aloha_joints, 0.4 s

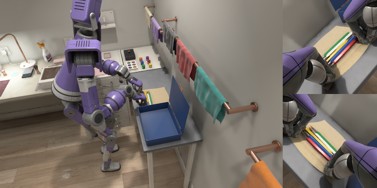R joints 15 30 -42 119 -5 -62 38, 336 -80 736, 0 0 -100, 96 26 0, 0, tips 13 44 124, 21 50 125, 4 48 125, -12 47 121. L joints 13 24 -39 119 -7 -64 33, 335 65 736, -1 0 -100, -97 25 0, 0, tips 14 -43 125, 21 -50 126, 4 -46 125, -12 -47 122. Torso joints 459. Base. Camera 232 -1137 1757, 8 75 -65, 99 -16 -6
[0.221, 0.419, -0.672, 2.070, -0.128, -1.108, 0.582, 0.00, 0.014, -0.043, 0.125, 0.021, -0.050, 0.126, 0.004, -0.046, 0.125, -0.012, -0.047, 0.122, 0.269, 0.529, -0.729, 2.085, -0.088, -1.090, 0.667, 0.00, 0.013, 0.044, 0.124, 0.021, 0.050, 0.125, 0.004, 0.048, 0.125, -0.012, 0.047, 0.121, 0.459, 0.000, 0.000, 0.000]

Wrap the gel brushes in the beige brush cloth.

[0.238, 0.434, -0.680, 2.105, -0.111, -1.149, 0.589, 0.00, 0.016, -0.056, 0.121, 0.020, -0.041, 0.123, 0.005, -0.044, 0.124, -0.012, -0.047, 0.122, 0.283, 0.535, -0.726, 2.116, -0.068, -1.128, 0.661, 0.00, 0.016, 0.055, 0.120, 0.020, 0.044, 0.123, 0.004, 0.046, 0.124, -0.012, 0.047, 0.121, 0.460, 0.000, 0.000, 0.000]
